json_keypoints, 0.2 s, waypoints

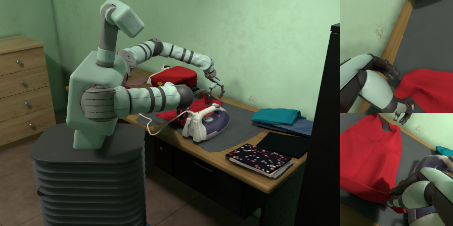R 352 285 53, -16 14 -98, 86 50 -7, 0, tips 12 36 105, 19 44 106, 4 40 105. L 549 550 69, -19 -7 -98, -94 -29 21, 50, tips 13 -8 104, 18 -71 105, 4 -71 105. Camera 331 -1213 788, -2 91 -42, 100 2 -1
{"right": {"points": [371.2, 267.7, 170.4, 343.2, 280.1, 53.9, 360.5, 290.0, 52.5], "thumb": [12.2, 36.1, 105.2], "index": [18.6, 44.5, 106.2], "middle": [3.8, 40.2, 104.6]}, "left": {"points": [571.9, 557.5, 186.2, 515.8, 539.7, 76.0, 581.3, 559.6, 61.6], "thumb": [12.5, -8.2, 104.3], "index": [17.7, -70.7, 105.3], "middle": [3.8, -70.8, 105.0]}}

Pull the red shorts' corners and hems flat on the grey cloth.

{"right": {"points": [371.2, 267.8, 170.4, 343.3, 280.2, 53.9, 360.6, 290.1, 52.5], "thumb": [19.6, 79.8, 74.1], "index": [13.6, 12.1, 86.1], "middle": [4.4, 28.2, 96.2]}, "left": {"points": [562.0, 547.7, 187.2, 510.0, 542.6, 73.7, 578.9, 545.2, 63.4], "thumb": [12.5, -8.9, 104.4], "index": [17.7, -70.4, 105.2], "middle": [3.7, -70.3, 104.9]}}
